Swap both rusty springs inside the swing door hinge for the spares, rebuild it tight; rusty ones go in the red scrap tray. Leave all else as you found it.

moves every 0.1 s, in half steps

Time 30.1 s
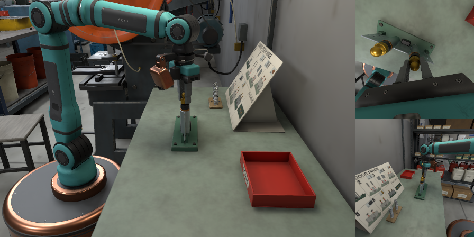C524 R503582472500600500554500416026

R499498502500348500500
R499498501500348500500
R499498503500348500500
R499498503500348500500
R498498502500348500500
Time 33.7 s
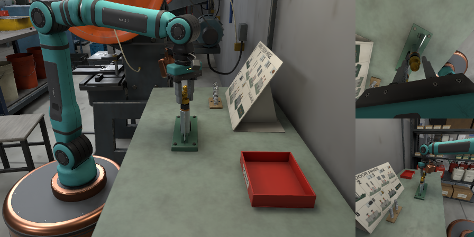C524 R504582472500600500413500450036

R497496500500646500500
R497496501500648500500
R498498502500650500500
R498498502500650500500
R498498502500650498500
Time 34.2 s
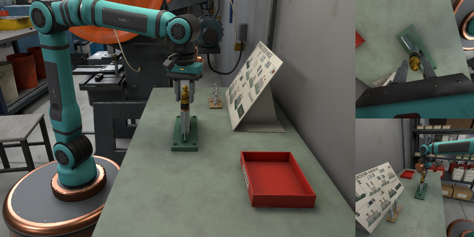C524 R503582472499600501412499547036

R498498501499650498500
R497498502499650498500
R497498503500650500500
R499498502500648500500
R499496502500648500500
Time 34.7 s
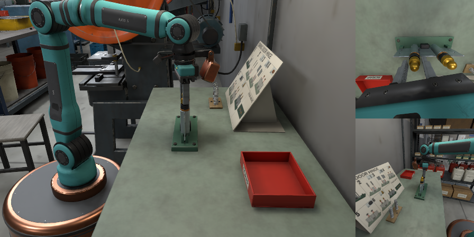C524 R503582472500600500495500600036

R498496502500650500500
R498496502500650500500
R499498502500650500500
R498498501500650500500
R498498501500650500500
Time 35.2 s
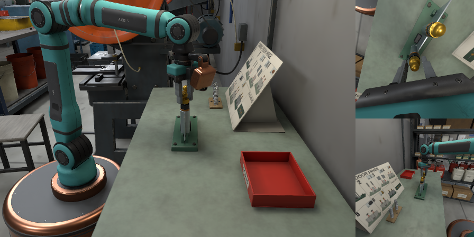C524 R503582472500600501582500557036

R497498500500650500500
R497498501500648500500
R498498501499648502500
R498496502500648502500
R498496502500650502500
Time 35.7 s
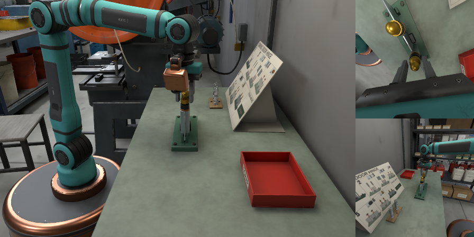C524 R503582472500600500591500460036

R499496503500650500500
R499498503500650500500
R499498501500626500500
R499498502500582500500
hold
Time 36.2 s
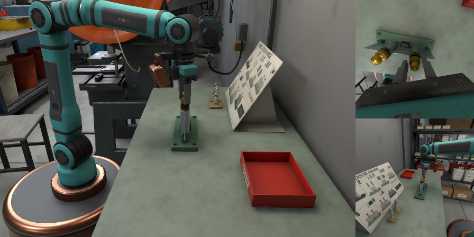C524 R503582472500600500530500405036

hold
R498498501500502500464
hold
hold
hold
R498496501500492500500
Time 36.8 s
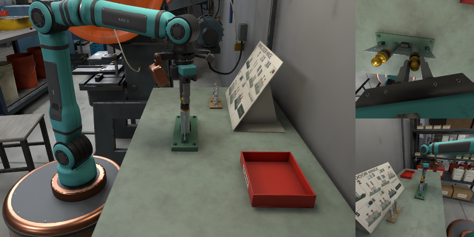C524 R503582472500600500528500404027

R498494501500478500500
R498494501500448500500
R499494502500412500500
R499494502500384500500
R499494502500368500500
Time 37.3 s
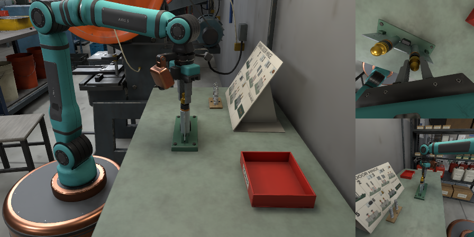C524 R503582472500600500562500422027

R499494502500364500500
R498494501499362498500
R499494503499360498500
R499494503499360498500
R498494502500360500500
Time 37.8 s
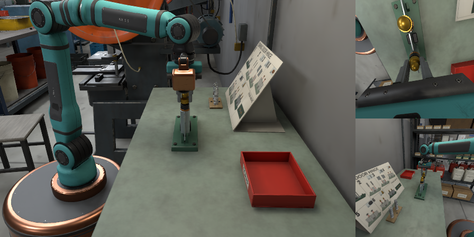C524 R503582472500600500600500504027

R498494502500360500500
R498494501500360500500
R497494503501360498500
R498494503501384498500
R497494503500424500500
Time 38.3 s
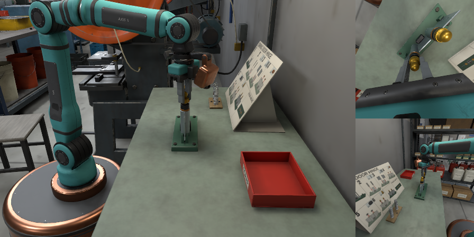C524 R503582472500600500555500583027

hold
hold
hold
R498498501
R498496501500504500500
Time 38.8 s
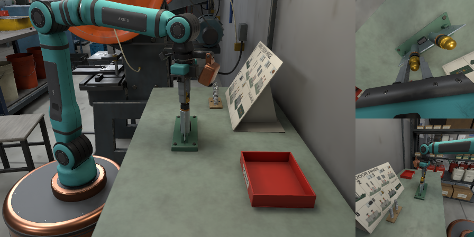C524 R503582472500600500542500591027

R498494501500524500500
R498488501500552500500
R498484501500586500500
R498480501500612500500
R498478501500628500500
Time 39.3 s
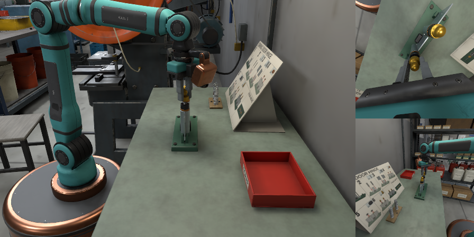C524 R503580472500600500578500563027

R499476501499630499500
R499478502498618499500
R498480504500598500500
R497486503500566500500
R498492502
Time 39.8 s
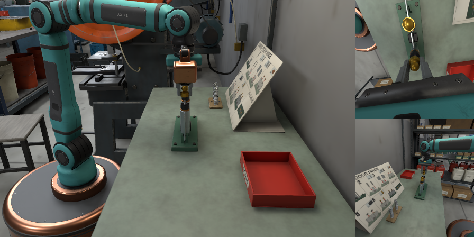C524 R503576472500600500600500498027

hold
hold
hold
hold
R479490511
R457486520
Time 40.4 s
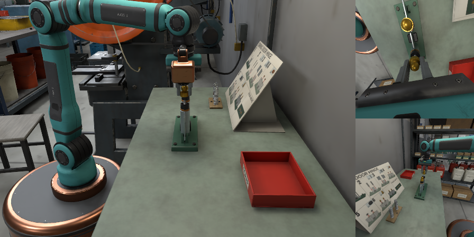C524 R502576472500600500600500495027

R424498534
R402522543500502500500
R396558548
R404586543
R422610535
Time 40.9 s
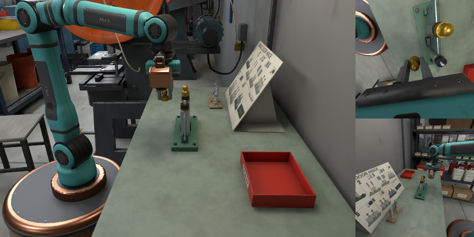C524 R485585480500600500600500494027

R439624526
R459634519
R473636514
R484622507
R490600505
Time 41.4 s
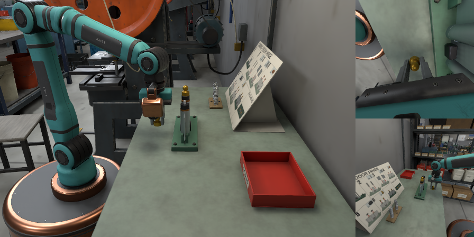C524 R478611483500600500600500494027

R494570502
R496544502
R498522500
hold
hold
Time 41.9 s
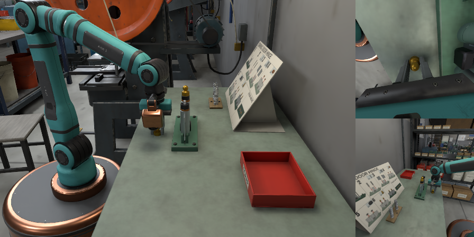C524 R478618483500600500600500494027

hold
hold
hold
R500500500
hold
hold
R500500500500500500529
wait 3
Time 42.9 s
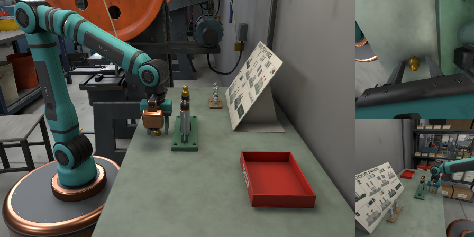C524 R478619483500600500600500494056

R498482502
R498454502
R500416500
R502382500
R508360496
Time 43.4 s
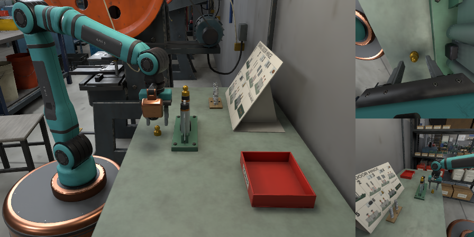C524 R478606483500600500600500494056

R516350493
R533352486
R551360479
R576380467
R598404458
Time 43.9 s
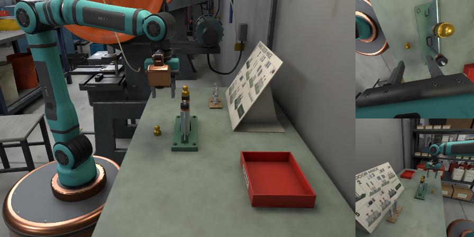C524 R487579479500600500600500494056

R607440453
R599478456
R574506467
R543522481
R518520493500500498500
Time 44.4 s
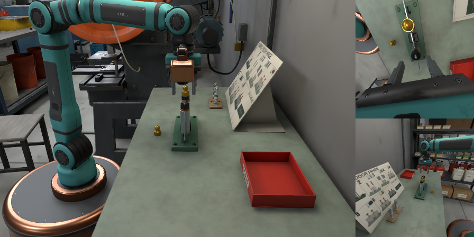C524 R503576472499600500600501494056

R504514498
hold
hold
hold
hold
R498516502500500500495
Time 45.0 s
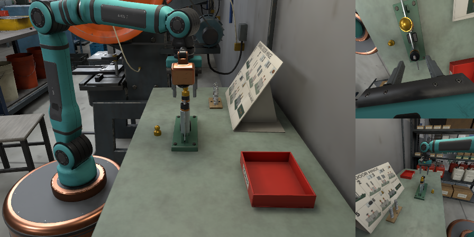C524 R503578472500600500600500494056

R498538502
R500566502
R500582502
R498578502
R498564502
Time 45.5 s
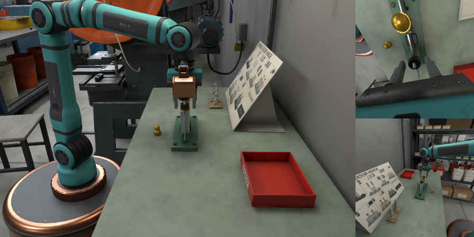C524 R504590472500600500600500494051

R498542500
R498528500
R498514500
R498506502
hold
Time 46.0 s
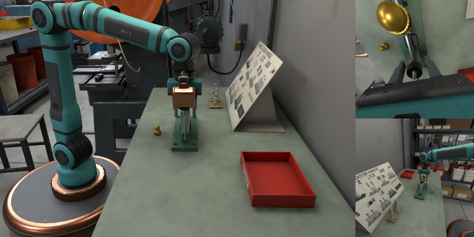C524 R504596472500600500600500494051

hold
R498498502500500500460
R498498502500500500460
R498498502500500500460
hold
